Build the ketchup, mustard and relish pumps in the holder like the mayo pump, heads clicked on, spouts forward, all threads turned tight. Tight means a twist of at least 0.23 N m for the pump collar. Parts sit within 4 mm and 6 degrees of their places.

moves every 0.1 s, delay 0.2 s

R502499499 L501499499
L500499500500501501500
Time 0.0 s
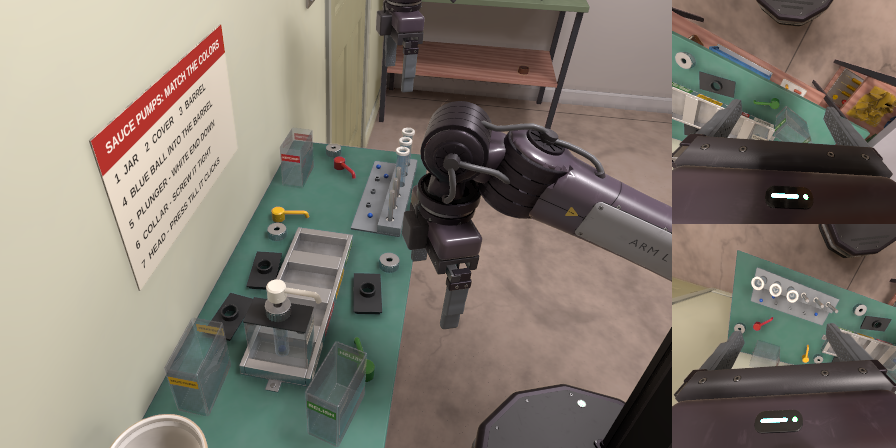C539 R530608495500600500517500401110e596507508 L530626370500600500518500402110e610594333

L497498501499503502500
L492495502498507505500
L485492505497512509500
L479489509496516512500
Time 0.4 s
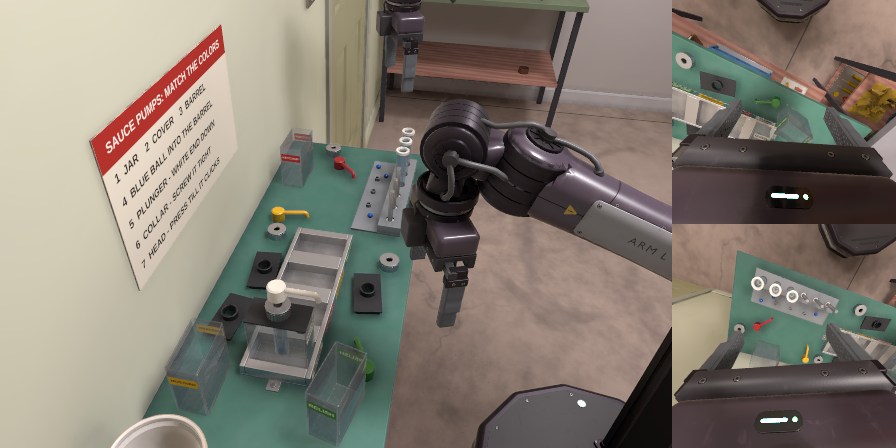C539 R530608494500600500517500401110e596507508 L529625371498600499514499401110e609594333

L473486513495521515500
L470483518493527518500
L469479523491532520500
L469476529489536522500
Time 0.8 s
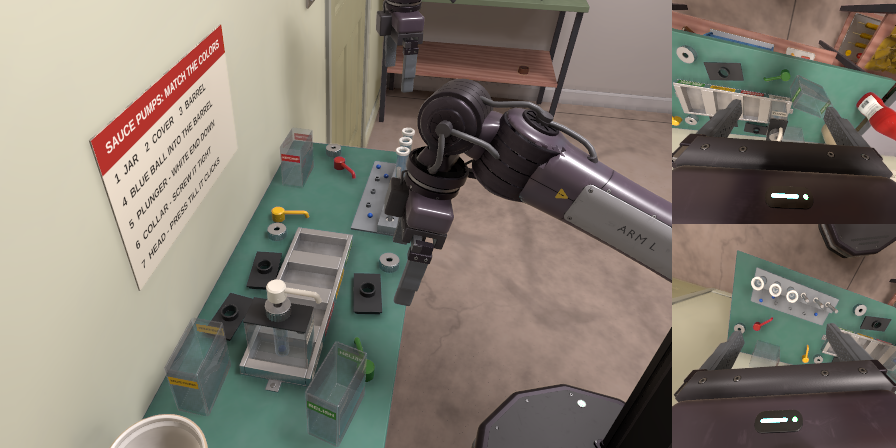C539 R530608494500600500517500401110e596507508 L517619377473596495481490402110e603592329

L471475535487540523500
L476476539485543523500
L483478540483545522500
L490482538482545521500
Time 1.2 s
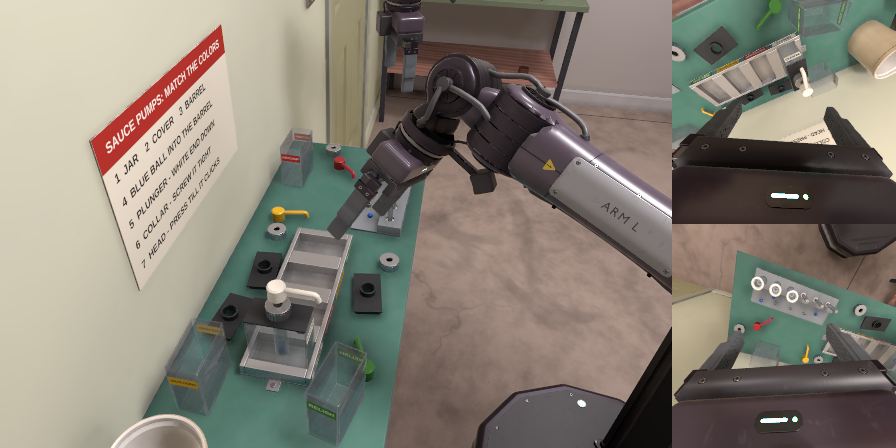C539 R530608494500600500517500401110e596507508 L505610390445583501443463427110e595588324

L496486533481544519500e472474479
L500490524480542517500e472469478
L503493514480539515500e474465476
L505496503480536513500e476462475
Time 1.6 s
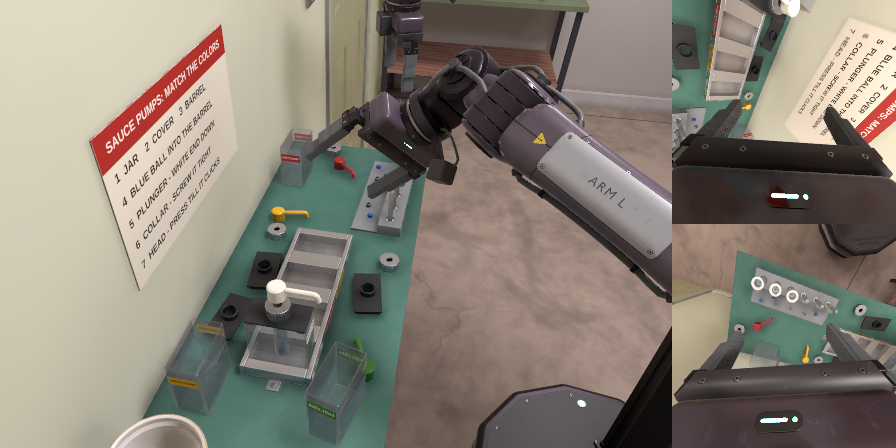C539 R530608494500600500517500401110e596507508 L501603407429566526431428497110e580574312

L506499493480533510500e479459475
L505501482480529508500e482457476
L505503471479527505500e486454476
L506506461479525502500e490452476
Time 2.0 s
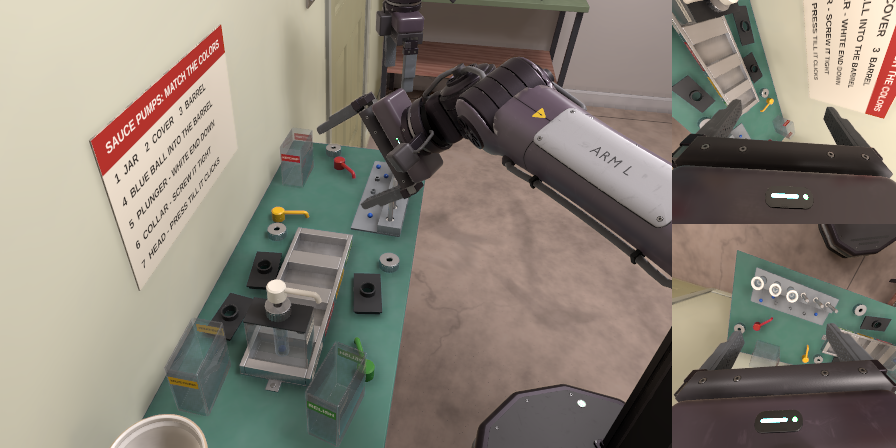C539 R530608494500600500517500401110e596507508 L502603406434564539453424545110e572561304

L506506452479522500500e494450477
L507505443478519497500e498451480
L507502436479516495500e503453480
L509500432480513493500e506456482
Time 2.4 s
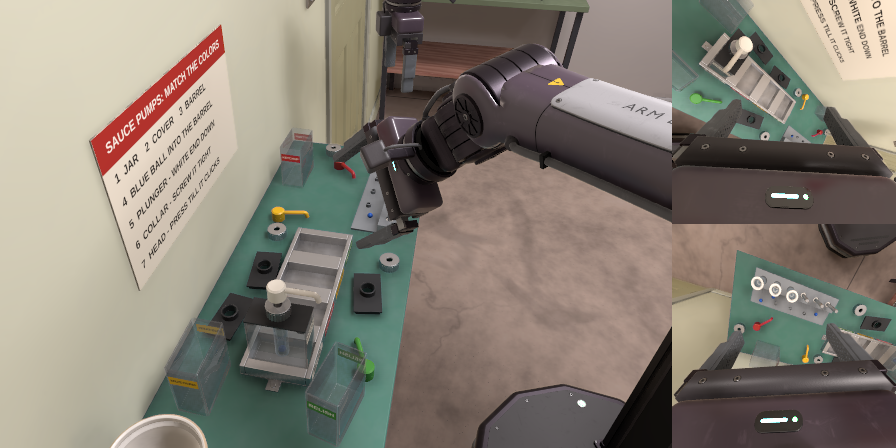C539 R530608494500600500517500401110e596507508 L505606384449578537480448583110e568535289

L511496429482510492500e509458484
L514491429484507490500e513458485
L517488430485505489500e515461487
L520485434487503489500e517465488
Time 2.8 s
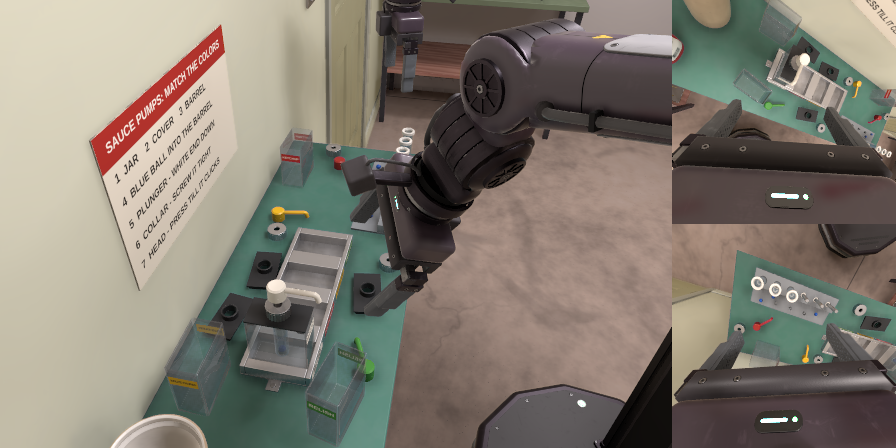C539 R530608494500600500517500401110e596507508 L509604353464591521490474596110e573515280

L522483439490501489500e518469489
L523482445492499490500e518473491
L524482451493498490500e518477492
L524482457495498490500e517480494
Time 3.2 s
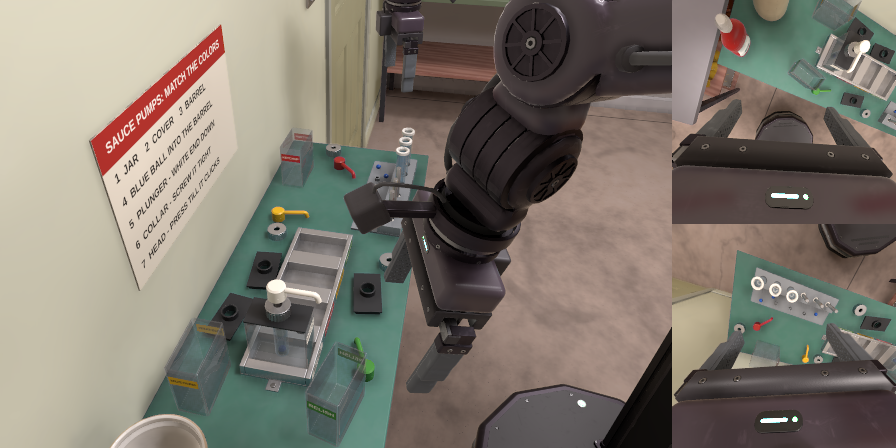C539 R530608494500600500517500401110e596507508 L518598326479598506490492599110e582501274

L524483464497498491500e516482495
L522485470498497492500e514486495
L520487476499497494500e512490496
L517489481499498495500e510492497
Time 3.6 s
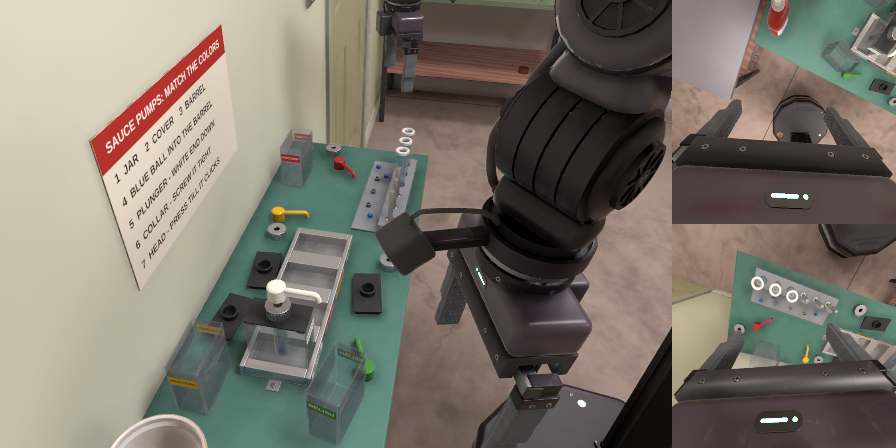C539 R530608494500600500517500401110e596507508 L528590310492600500486499599110e591494271

L515490485500498495500e507493499
L511493489e505494500
L508496493500499498500
L505498497
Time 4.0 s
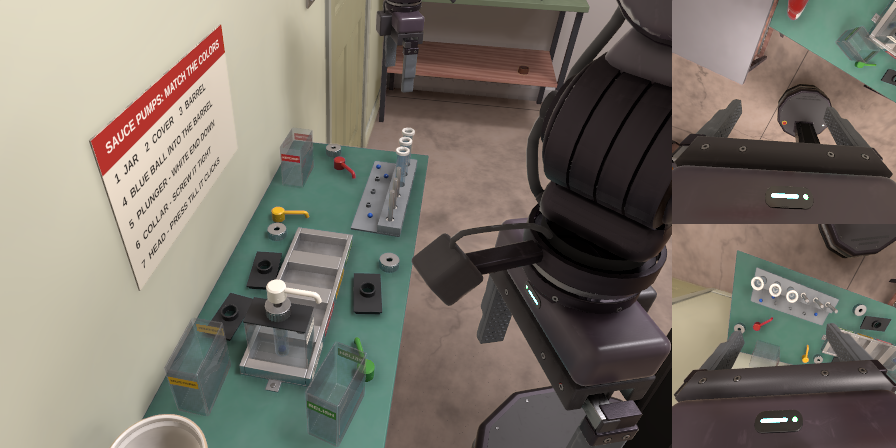C539 R530608494500600500517500401110e596507508 L533586303499600500483500599110e596490269

hold
L501499499
hold
hold
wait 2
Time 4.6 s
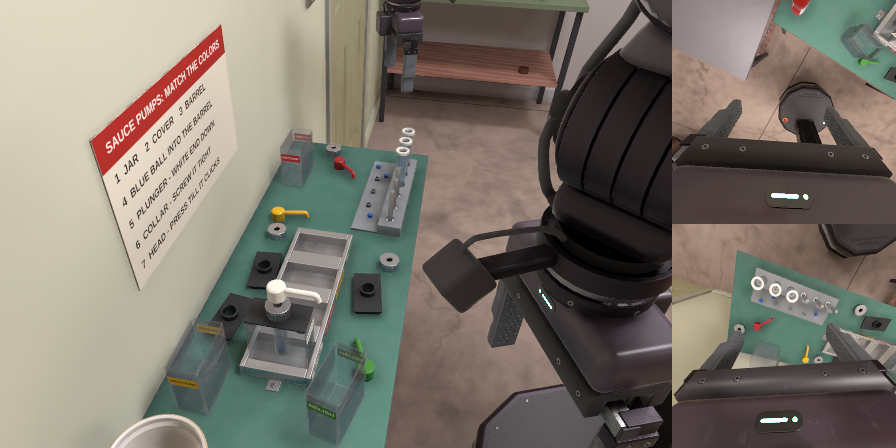C539 R530608494500600500517500401110e596507508 L534586302500600500483500598110e596490269

L502499499
L503499499
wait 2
L501500499
hold
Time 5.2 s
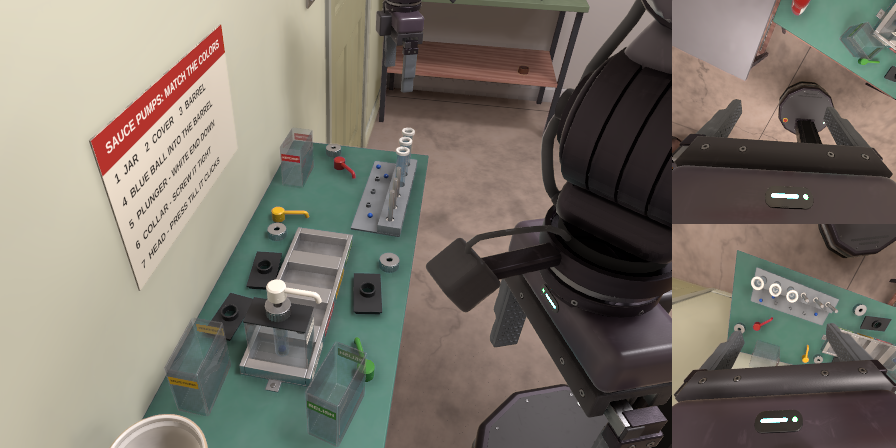C539 R530608494500600500517500401110e596507508 L535585302500600500483500598110e597490268

hold
R503499499500499500500
R503500498499497500500e500505501
R503501497498496500500e501509502
R504502495498495500500e501509502
R504503494497493501500e502509502
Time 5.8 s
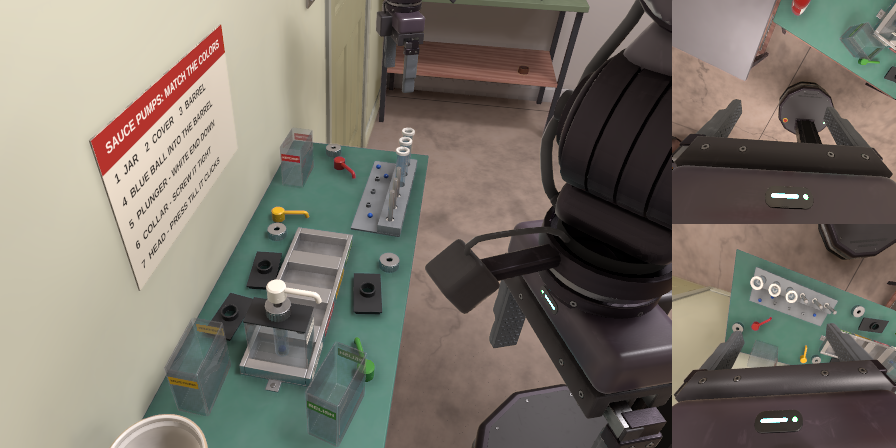C539 R530609494501600498520498402110e596508508 L535586302500600500483500598110e597490269

R505504492496492501500e504511503
R504504490496490501500e503513503
R504504488496488501500e500516502
R504506486495487501500e500516502
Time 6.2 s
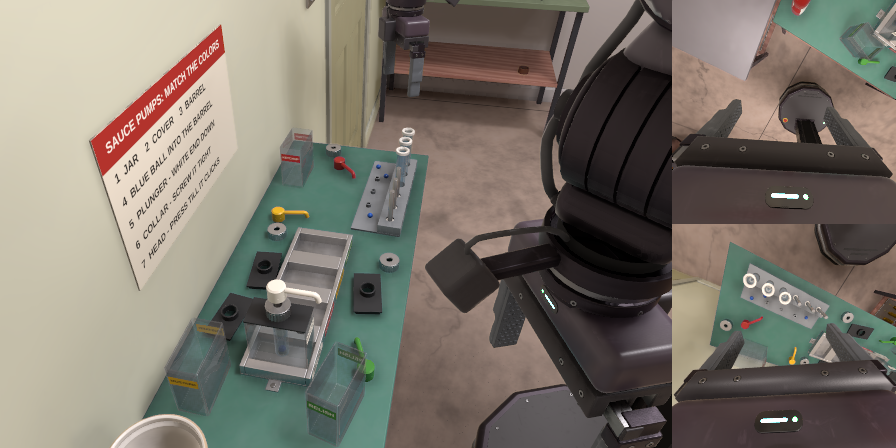C539 R531611491500600494530494405110e598510509 L535585302500600500483500598110e597490269

R503506484494485501500e498517501
R502506481494483502500e498518501
R500505478493482503500e497519501
R499505474493480503500
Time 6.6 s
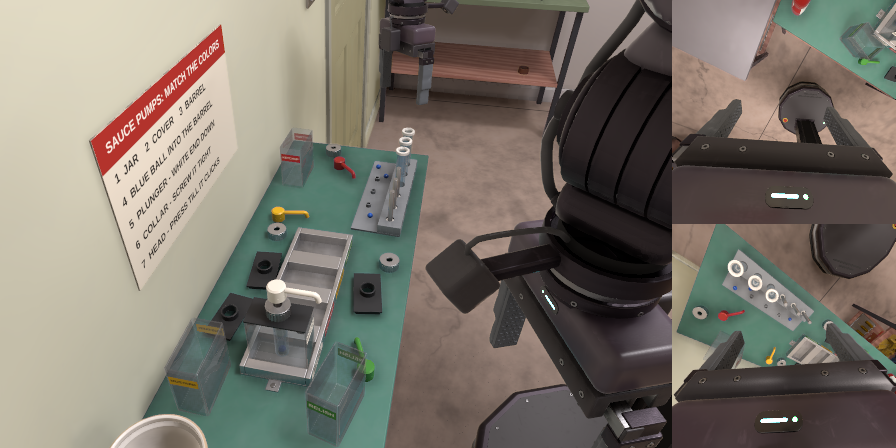C539 R532614484501599484553486416110e598517510 L535586302500600500483500598110e597490269

R499505472493478503500
R498504470493477504500
R496502468493476506500
R496500467493474506500e488517496
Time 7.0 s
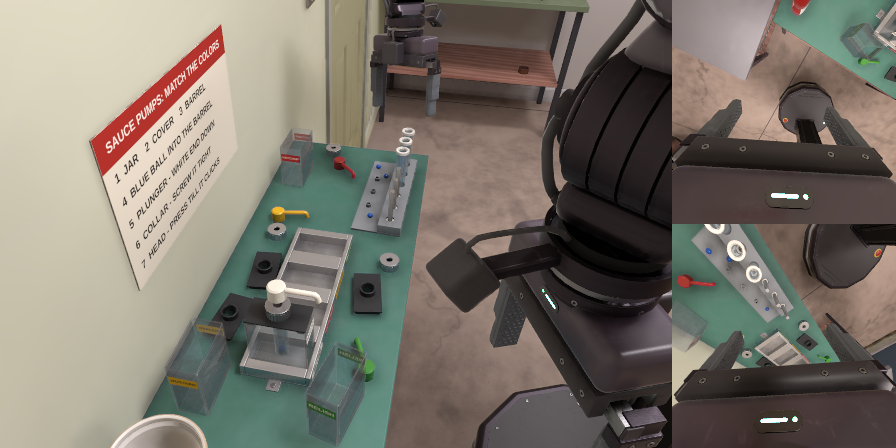C539 R531616474502597475575482437110e597522509 L535585302500600500483500598110e597490269

R496498467494472507500e483514495
R493496467494471508500e481509494
R494495467495470508500e479508492
R493492468495470509500e480505492
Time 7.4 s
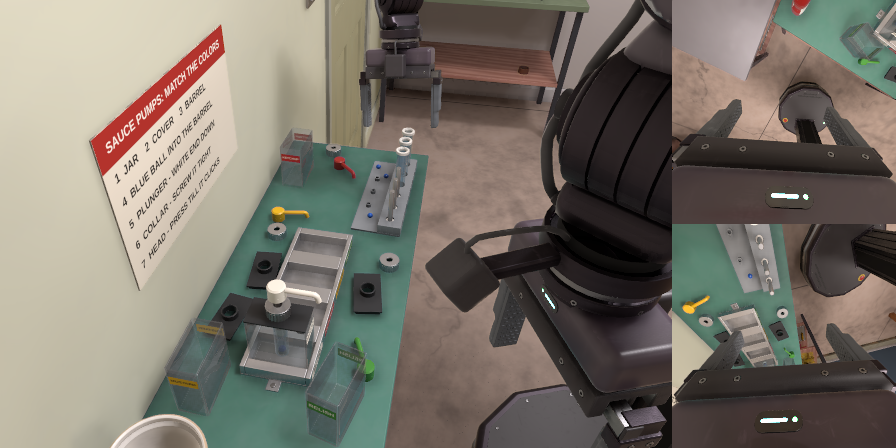C539 R528617459505594467596486474110e592528508 L535586302500600500483500598110e597490268

R494492470496470509500e478501491
R493489472497469510500e478498490
R493488476498469510500e477496489
R494488479499469510500e479492489
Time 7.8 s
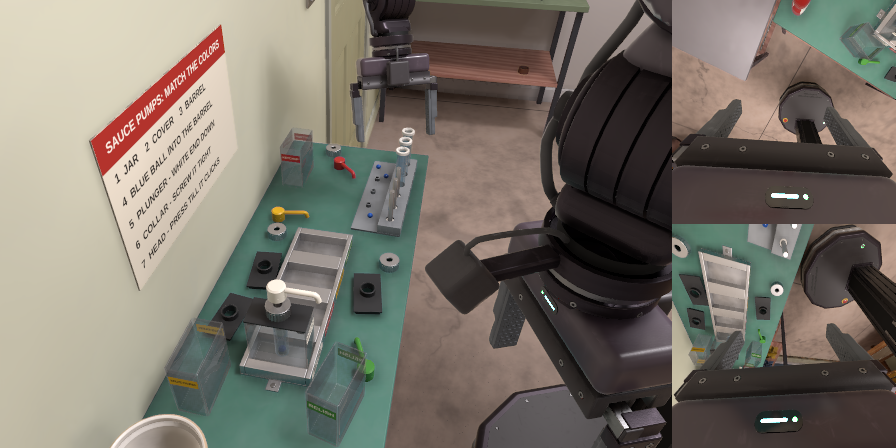C539 R524614446509593464598499521110e583530505 L535586302500600500483500598110e597490269

R493486483500470510500e478489489
R493485487501471510500e481487489
R493485490502472509500e481484488
R493485494503473509500e483482489
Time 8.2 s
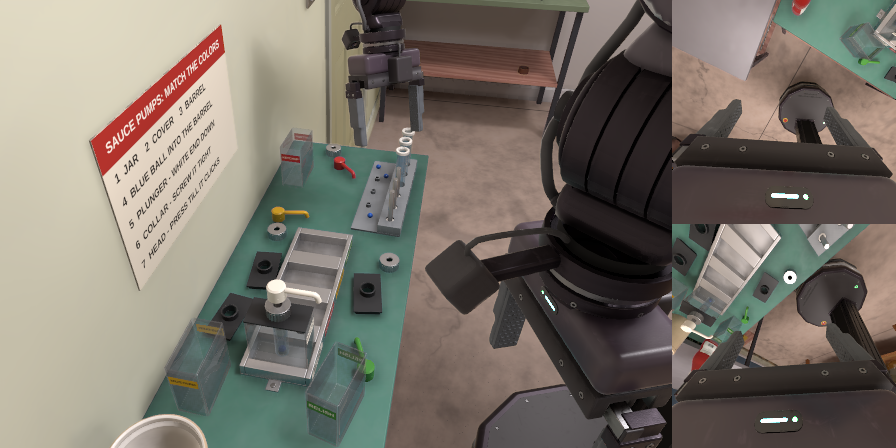C539 R520607437511594469573514567110e573525500 L535585302500600500483500598110e597490268

R492484498504474509500e486482489
R492484500505475508500e487480489
R493484503505477507500e490480490
R493483505505479506500e491479489
